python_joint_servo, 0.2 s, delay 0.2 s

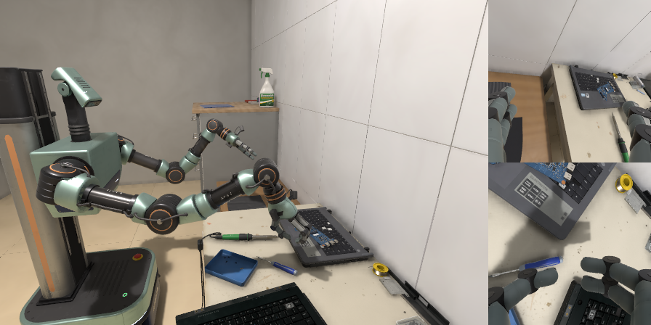R joints 69 13 50 4 -96 40, 749 -386 118, 38 -10 -92, 57 -76 32, 24, tips 0 -21 130, 12 20 131, -12 20 130. L joints 54 6 89 35 -89 100, 728 163 241, 71 -48 -51, -27 -86 43, 126, tips 0 75 145, 12 -74 147, -12 -74 147. Torso joints 243. Camera 486 -1007 575, 16 94 -30, 98 -17 -1
right.servo_j([1.201, 0.233, 0.875, 0.066, -1.678, 0.703])
right.gripper.move(0.024)
right.move_thumb(0.000, -0.021, 0.130)
right.move_index(0.012, 0.020, 0.131)
right.move_middle(-0.012, 0.020, 0.130)
left.servo_j([0.939, 0.109, 1.557, 0.613, -1.547, 1.753])
left.gripper.move(0.126)
left.move_thumb(0.000, 0.075, 0.145)
left.move_index(0.012, -0.074, 0.147)
left.move_middle(-0.012, -0.074, 0.147)
torso.move(0.243)

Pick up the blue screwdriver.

right.servo_j([1.227, 0.221, 0.757, 0.058, -1.700, 1.279])
right.gripper.move(0.025)
right.move_middle(-0.012, 0.020, 0.131)
